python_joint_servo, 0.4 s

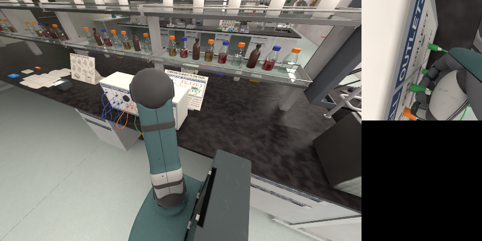R joints 54 15 120 15 152, 385 -437 995, 73 -52 -44, -49 4 -87, 0, tips 16 36 106, 18 57 108, 6 45 63. Torso joints 606. Base. Head -66 46. Camera -27 102 1559, 29 -64 -71, -91 -41 0
arm.servo_j([0.937, 0.262, 2.101, 0.270, 2.659])
arm.gripper.move(0.000)
arm.move_thumb(0.016, 0.036, 0.106)
arm.move_index(0.018, 0.057, 0.108)
arm.move_middle(0.006, 0.045, 0.063)
torso.move(0.606)
base.move(0.000, 0.000, 0.000)
head.move(-1.149, 0.798)

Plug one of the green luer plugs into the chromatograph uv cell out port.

arm.servo_j([0.945, 0.279, 2.076, 0.276, 2.652])
arm.move_thumb(0.020, 0.052, 0.096)
arm.move_index(0.023, 0.040, 0.097)
arm.move_middle(0.006, 0.045, 0.062)
head.move(-1.147, 0.798)
